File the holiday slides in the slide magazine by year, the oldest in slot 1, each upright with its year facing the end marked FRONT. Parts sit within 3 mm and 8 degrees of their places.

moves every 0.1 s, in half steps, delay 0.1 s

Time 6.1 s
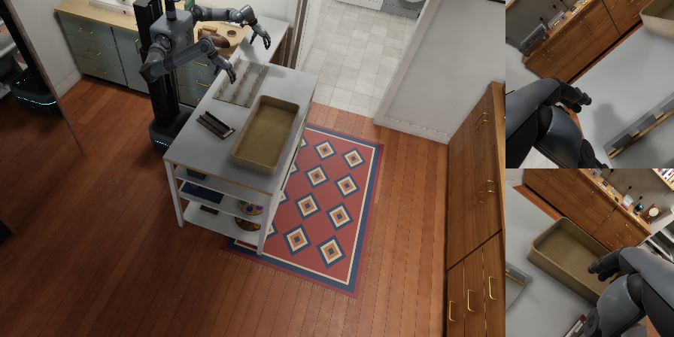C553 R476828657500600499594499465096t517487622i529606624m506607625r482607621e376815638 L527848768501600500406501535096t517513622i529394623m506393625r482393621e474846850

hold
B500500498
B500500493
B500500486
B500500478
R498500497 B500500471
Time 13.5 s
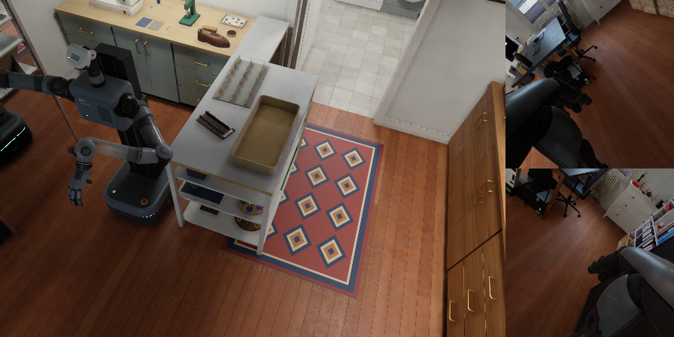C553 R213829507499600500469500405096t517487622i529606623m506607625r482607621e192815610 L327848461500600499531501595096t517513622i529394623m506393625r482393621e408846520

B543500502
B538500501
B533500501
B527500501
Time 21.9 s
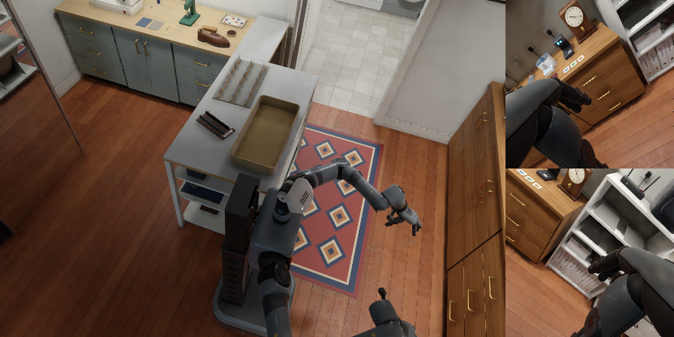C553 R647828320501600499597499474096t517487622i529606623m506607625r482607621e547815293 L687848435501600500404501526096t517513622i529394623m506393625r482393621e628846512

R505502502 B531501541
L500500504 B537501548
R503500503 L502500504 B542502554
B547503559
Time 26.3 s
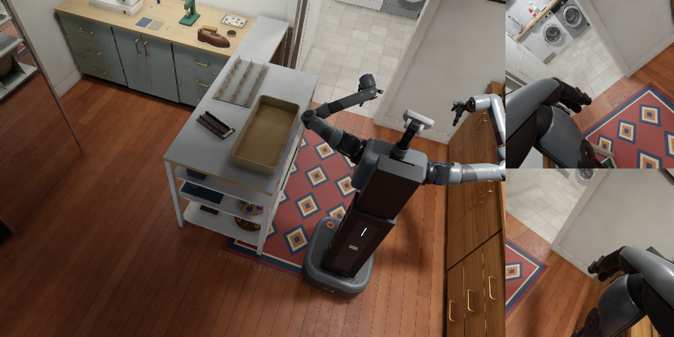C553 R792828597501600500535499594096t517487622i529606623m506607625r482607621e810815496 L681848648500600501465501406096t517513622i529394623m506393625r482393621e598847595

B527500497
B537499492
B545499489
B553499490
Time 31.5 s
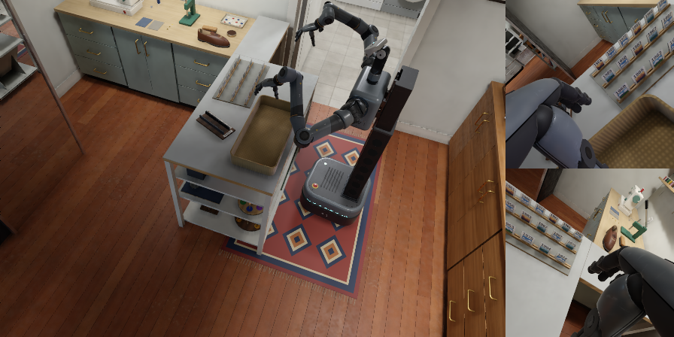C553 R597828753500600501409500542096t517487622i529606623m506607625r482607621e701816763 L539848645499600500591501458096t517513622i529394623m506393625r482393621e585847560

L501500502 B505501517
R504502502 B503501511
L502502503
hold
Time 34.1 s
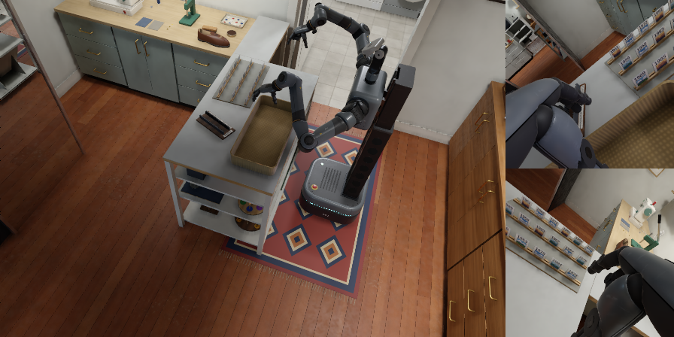C553 R585828745500600501406499533071t517487622i529605624m506544575r487540567e686815765 L536848633499600500594501467096t517513622i529394623m506393625r482393621e590847551

B503500539
R499502498 B503500544
B504500548
B505500553
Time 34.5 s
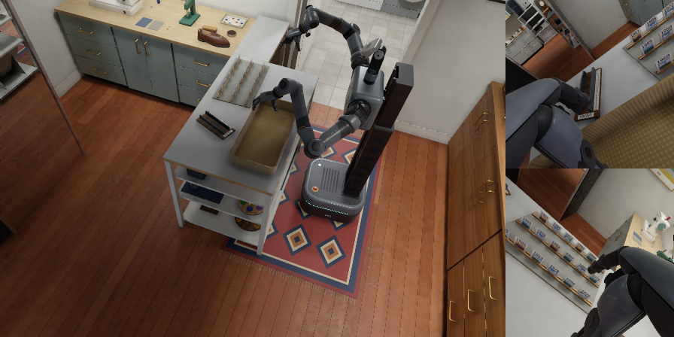C553 R572828733500600500403500522071t517487622i529605624m506544575r487540567e669815764 L536848616499600500597501477096t517513622i529394623m506393625r482393621e599847541

R499502498 B505500557
L499502498 B505500561
L501502497 B505500566
B505500569
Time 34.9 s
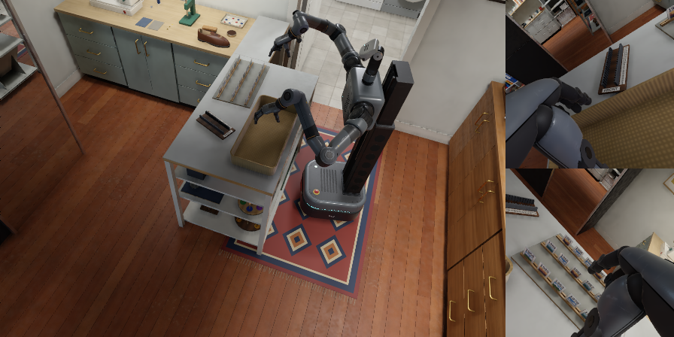C553 R554828712500600500400500505071t517487622i529605624m506544575r487540567e645816759 L539848591499600500600501494096t517513622i529394623m506393625r482393621e614847528

B506501573
B506501575
B506501578
B506501580
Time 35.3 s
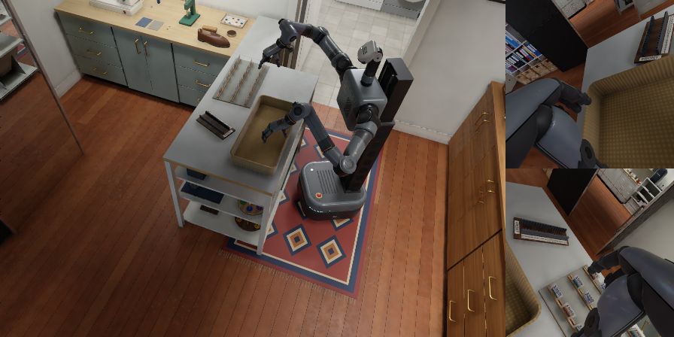C553 R538828682499600500401500484071t517487622i529605624m506544575r487540567e616816748 L550848560499600500599501516096t517513622i529394623m506393625r482393621e637847515

B507501582
B507501584
R500502498 L500502498 B507501585
B507501586
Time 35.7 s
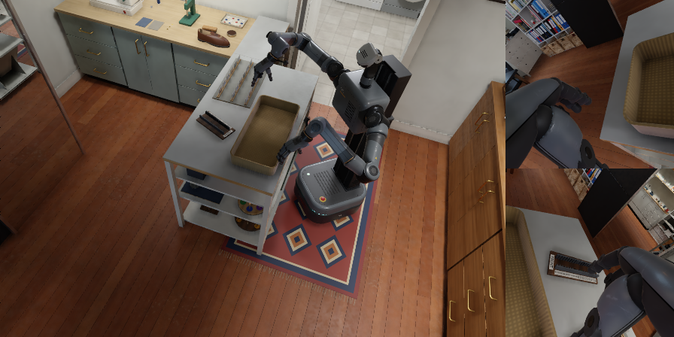C553 R528828644499600500408500460071t517487622i529605624m506544575r487540567e588816728 L569848529499600500592501540096t517513622i529394623m506393625r482393621e664847506

B507501586
B507501586
B506501586
B506501586
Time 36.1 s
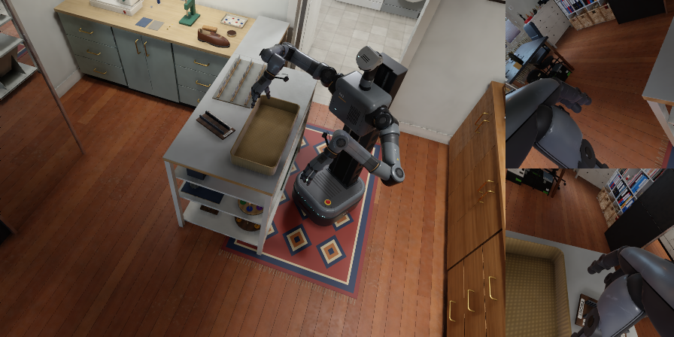C553 R527828603499600500422500438071t517487622i529605624m506544575r487540567e564816699 L597848502499600500578501562096t517513622i529394623m506393625r482393621e695847505

B507501585
B507501583
B506501581
B506501579
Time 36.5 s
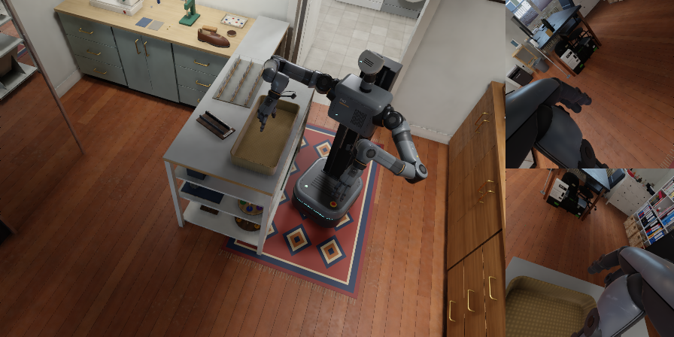C553 R537828564499600500440500420071t517487622i529605624m506544575r487540567e548816666 L630848484500600499560501580096t517513622i529394623m506393625r482393621e724847512

B506501578
B506501574
B506501571
B505501568
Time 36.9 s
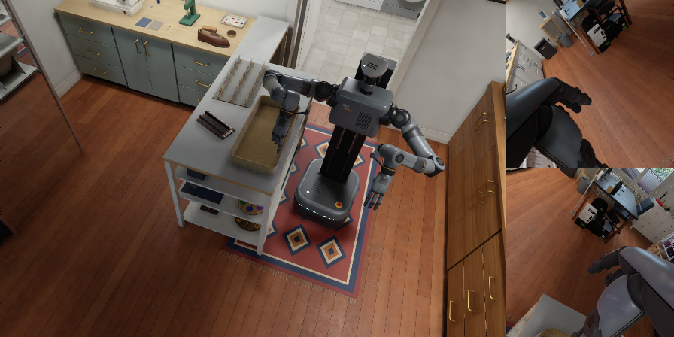C553 R555828532499600500461500408071t517487622i529605624m506544575r487540567e542816633 L664848476500600499540501592096t517513622i529394623m506393625r482393621e749847525

R499502503 B505501564
B504501560
B504501556
L498502501 B504501552
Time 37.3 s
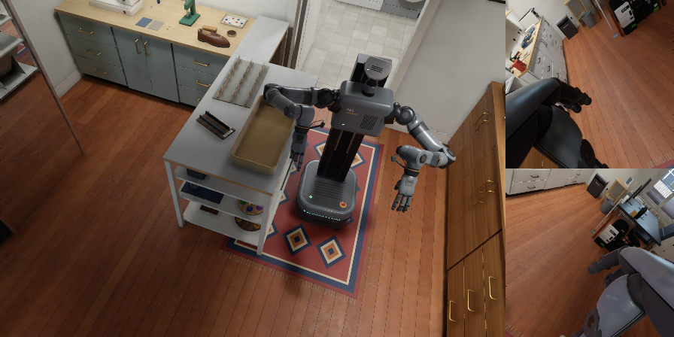C553 R575828508499600500479500402071t517487622i529605624m506544575r487540567e542816606 L693848474500600499521501598096t517513622i529394623m506393625r482393621e767847539

R498502501 B504501547
B503501542
B502501537
B502501532
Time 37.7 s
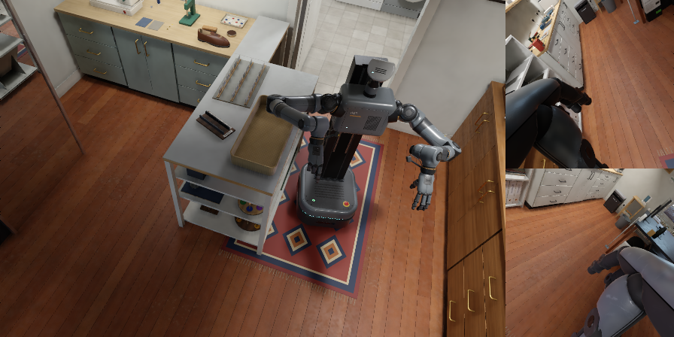C553 R593828494499600500493500400071t517487622i529605624m506544575r487540567e546815585 L714848477500600499507501600096t517513622i529394623m506393625r482393621e778847552

L498500501 B502501527
R498502500 B502501521
B501501515
R497502503 L496502501 B500501510
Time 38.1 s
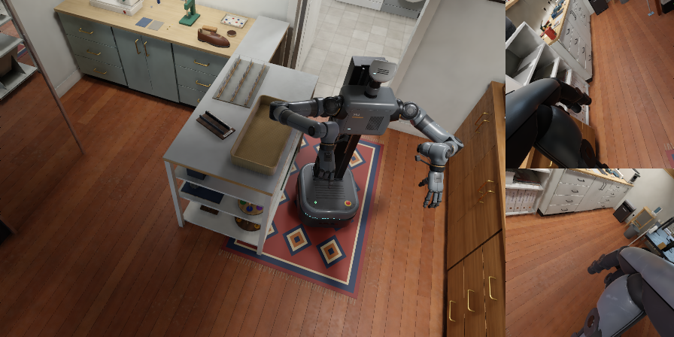C553 R604828487499600500502500400071t517487622i529605624m506544575r487540567e550815574 L726848480500600499498501600096t517513622i529394623m506393625r482393621e783847560

hold
B494501498
B484501490
B472502484
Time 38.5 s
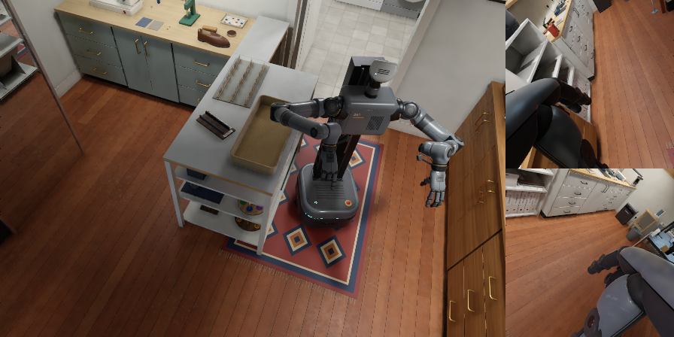C553 R605828487499600500503500400071t517487622i529605624m506544575r487540567e550815574 L727848481500600499497501600096t517513622i529394623m506393625r482393621e784847561

B460501483
B450501481
B443501475
B439502468
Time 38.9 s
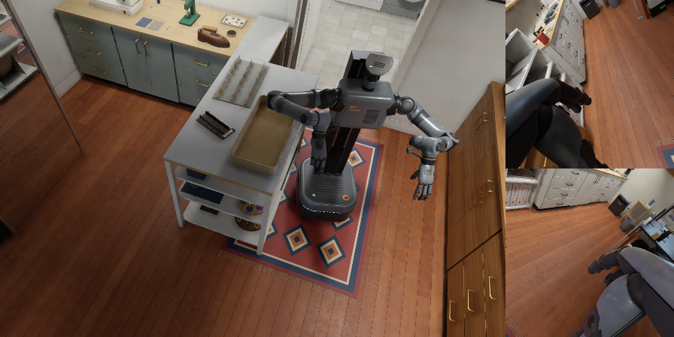C553 R594829508500600500495500400071t517487622i529605624m506544575r487540567e547815600 L715848493500600500505500600096t517513622i529394623m506393625r482393621e779847569

L498502501 B436502466
R496502501 B435501466
B438501468
B443500469
